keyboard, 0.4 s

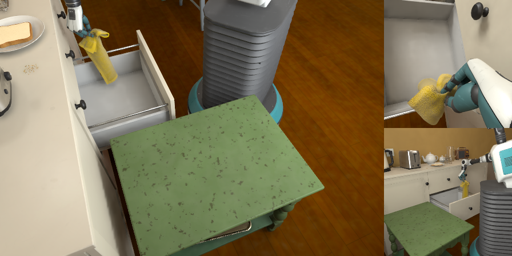R -451 718 1062, 23 91 35, -26 41 -88, 0, tips 5 36 124, 19 46 124, 6 45 63, -10 43 56, -22 42 51. Camera 1383, 0 80 60, 100 0 0

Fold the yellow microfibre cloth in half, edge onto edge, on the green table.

> a4 f5 w6 e1
